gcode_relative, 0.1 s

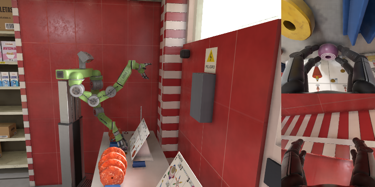R 647 178 772, 44 86 -26, 12 23 97, 126, tips 18 -74 147, 18 74 147, -18 74 147, -18 -74 147. L 461 -19 25, 49 2 -87, -3 100 0, 46, tips 19 31 147, 18 -31 147, -18 -28 146, -18 28 146. Base. Camera 919 -1637 864, -18 97 -17, 98 19 1

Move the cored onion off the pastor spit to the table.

T2 G91 G1 X0.0 Y0.0 Z0.0 A0.0 B0.0 C0.0 S49.0
T2 M100 (thumb) 0.1 1.9 0.0
T2 M100 (index) 0.0 -2.3 -0.1
T2 M100 (middle) 0.0 -2.5 0.0
T2 M100 (ring) 0.0 1.9 0.1
